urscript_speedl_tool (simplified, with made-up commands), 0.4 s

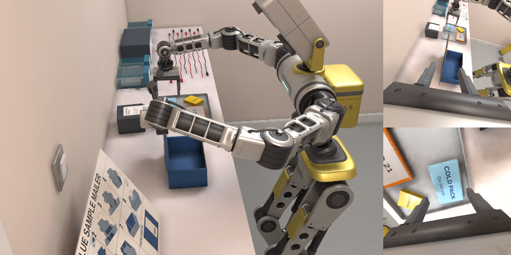R -144 879 1756, 0 100 0, -100 0 3, 88. L -110 639 1096, -5 57 82, 100 0 6, 52. Base. Camera 1823, -2 52 85, 100 4 0

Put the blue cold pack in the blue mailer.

right: speedl(in_tool([-0.014, 0.004, 0.022, 0.00, 0.00, 0.00]), a=5)
right: rq_move(58)
left: speedl(in_tool([0.000, 0.000, 0.000, 0.00, 0.00, 0.00]), a=5)
left: rq_move(133)
set_base([0.000, 0.000, 0.000])
